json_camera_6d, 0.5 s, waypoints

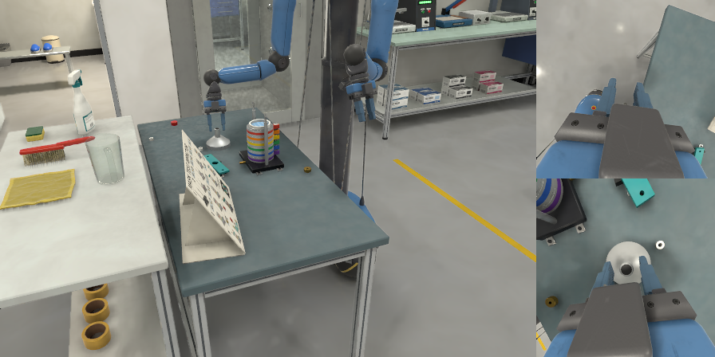R -227 -223 1950, 9 99 6, -99 10 -14, 47. L 352 -218 1560, 21 97 8, -90 23 -36, 34. Base. Camera 822, -2 -88 -48
{"right": {"position": [-0.227, -0.223, 1.950], "rotation": [0.144, 0.046, -0.989, -0.985, 0.100, -0.139], "gripper": 0.047}, "left": {"position": [0.352, -0.218, 1.560], "rotation": [0.370, -0.001, -0.929, -0.904, 0.230, -0.360], "gripper": 0.034}, "base": [0.000, 0.000, 0.000]}

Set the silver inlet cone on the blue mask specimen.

{"right": {"position": [-0.227, -0.218, 1.953], "rotation": [0.145, 0.041, -0.989, -0.985, 0.100, -0.140], "gripper": 0.037}, "left": {"position": [0.352, -0.218, 1.560], "rotation": [0.370, -0.001, -0.929, -0.904, 0.229, -0.360], "gripper": 0.034}, "base": [0.000, 0.000, 0.000]}
